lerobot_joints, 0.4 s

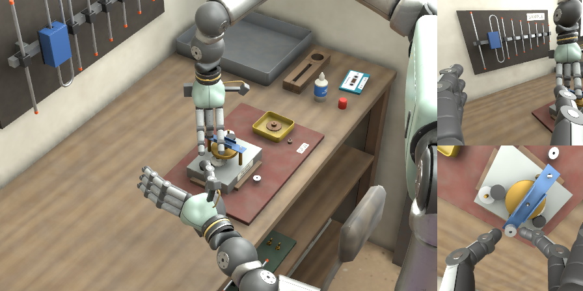R joints 105 34 -114 93 -73 11 43, 569 -212 120, 1 1 -100, -25 97 0, 24, tips 0 -21 145, 23 101 131, 0 20 146, -23 99 132. L joints 0 9 5 114 -50 0 100, 577 72 225, 66 -74 14, -70 -67 -24, 126, tips 0 76 145, 23 -74 147, 0 -74 147, -23 -74 147. Torso joints 680. Base. Camera 277 1133 1249, 15 -74 -65, -98 -18 -1
{"right_j1.pos": 105.0, "right_j2.pos": 34.2, "right_j3.pos": -114.2, "right_j4.pos": 92.7, "right_j5.pos": -73.3, "right_j6.pos": 11.4, "right_j7.pos": 43.1, "right_grip.pos": 19, "right_thumb_x.pos": 0.0, "right_thumb_y.pos": -21.5, "right_thumb_z.pos": 144.8, "right_index_x.pos": 23.0, "right_index_y.pos": 100.7, "right_index_z.pos": 131.0, "right_middle_x.pos": 0.0, "right_middle_y.pos": 20.4, "right_middle_z.pos": 146.4, "right_ring_x.pos": -23.0, "right_ring_y.pos": 99.5, "right_ring_z.pos": 132.0, "left_j1.pos": -0.1, "left_j2.pos": 8.9, "left_j3.pos": 5.0, "left_j4.pos": 114.1, "left_j5.pos": -49.5, "left_j6.pos": -0.3, "left_j7.pos": 100.4, "left_grip.pos": 100, "left_thumb_x.pos": 0.0, "left_thumb_y.pos": 75.7, "left_thumb_z.pos": 144.9, "left_index_x.pos": 23.0, "left_index_y.pos": -74.1, "left_index_z.pos": 146.5, "left_middle_x.pos": 0.0, "left_middle_y.pos": -74.1, "left_middle_z.pos": 146.5, "left_ring_x.pos": -23.0, "left_ring_y.pos": -74.1, "left_ring_z.pos": 146.5, "t1.pos": 680.0, "forward.pos": 0.0, "left.pos": 0.0, "turn_left.pos": 0.0}

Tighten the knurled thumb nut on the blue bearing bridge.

{"right_j1.pos": 104.2, "right_j2.pos": 34.1, "right_j3.pos": -114.3, "right_j4.pos": 92.6, "right_j5.pos": -72.8, "right_j6.pos": 10.7, "right_j7.pos": 43.1, "right_grip.pos": 17, "right_thumb_x.pos": 0.0, "right_thumb_y.pos": -19.8, "right_thumb_z.pos": 144.8, "right_index_x.pos": 23.0, "right_index_y.pos": 103.1, "right_index_z.pos": 128.8, "right_middle_x.pos": 0.0, "right_middle_y.pos": 18.3, "right_middle_z.pos": 146.3, "right_ring_x.pos": -23.0, "right_ring_y.pos": 102.5, "right_ring_z.pos": 128.9, "left_j1.pos": -0.1, "left_j2.pos": 8.9, "left_j3.pos": 5.0, "left_j4.pos": 114.1, "left_j5.pos": -49.5, "left_j6.pos": -0.3, "left_j7.pos": 100.4, "left_grip.pos": 100, "left_thumb_x.pos": 0.0, "left_thumb_y.pos": 75.7, "left_thumb_z.pos": 144.9, "left_index_x.pos": 23.0, "left_index_y.pos": -74.1, "left_index_z.pos": 146.5, "left_middle_x.pos": 0.0, "left_middle_y.pos": -74.1, "left_middle_z.pos": 146.5, "left_ring_x.pos": -23.0, "left_ring_y.pos": -74.1, "left_ring_z.pos": 146.5, "t1.pos": 680.1, "forward.pos": -0.3, "left.pos": 0.0, "turn_left.pos": 0.0}
